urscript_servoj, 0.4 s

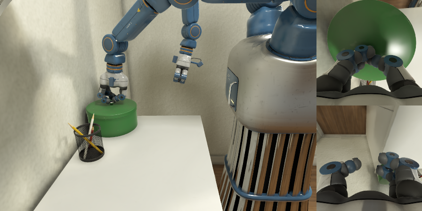R joints -13 51 -24 134 -28 -21 -66, 379 -150 135, 26 17 -95, -2 98 17, 30, tips 0 -27 108, 15 26 110, -16 26 110. L joints -7 82 2 52 -32 44 29, 641 35 114, 16 -1 -99, -99 0 -16, 0, tips 0 6 108, 18 1 107, -16 -21 111. Torso joints 328. Camera 386 840 424, 9 -92 -39, -100 -8 -4
servoj([-0.2248, 0.8884, -0.4265, 2.3442, -0.4855, -0.3581, -1.1434]) # right
rq_move(189) # right
set_thumb([0.000, -0.027, 0.108]) # right
set_index([0.015, 0.026, 0.110]) # right
set_middle([-0.016, 0.026, 0.110]) # right
servoj([-0.1282, 1.4227, 0.0336, 0.9053, -0.5626, 0.7761, 0.5005]) # left
rq_move(255) # left
set_thumb([0.000, 0.006, 0.108]) # left
set_index([0.018, 0.001, 0.107]) # left
set_middle([-0.016, -0.021, 0.111]) # left
set_torso([0.328])

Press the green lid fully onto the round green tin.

set_thumb([0.000, -0.026, 0.108]) # right
set_middle([-0.016, 0.025, 0.110]) # right
servoj([-0.1316, 1.4067, 0.0237, 0.9510, -0.5675, 0.7466, 0.5180]) # left
set_thumb([-0.002, -0.001, 0.103]) # left
set_index([0.015, 0.005, 0.102]) # left
set_middle([-0.010, -0.003, 0.096]) # left
